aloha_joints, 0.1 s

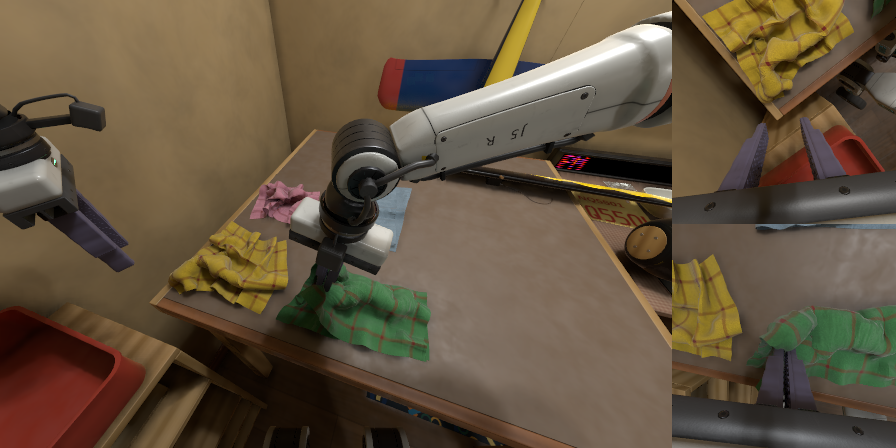R joints 118 16 -110 114 -74 59 111, 366 21 867, 8 18 -98, -33 -92 -20, 3. L joints 123 74 -105 115 105 -101 -7, 374 353 942, 0 0 -100, -74 -67 0, 44. Torso joints 258. Base. Head 0 45. Camera 151 0 1230, 71 0 -71, 0 -100 0
[2.150, 1.285, -1.835, 2.004, 1.839, -1.766, -0.114, 0.34, 2.052, 0.283, -1.920, 1.983, -1.293, 1.036, 1.933, 0.02, 0.258, 0.000, 0.000, 0.000, 0.002, 0.786]

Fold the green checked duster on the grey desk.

[2.150, 1.284, -1.836, 2.005, 1.839, -1.766, -0.112, 0.34, 2.069, 0.524, -1.933, 2.177, -1.387, 0.931, 1.911, 0.00, 0.258, 0.000, 0.000, 0.000, 0.005, 0.785]
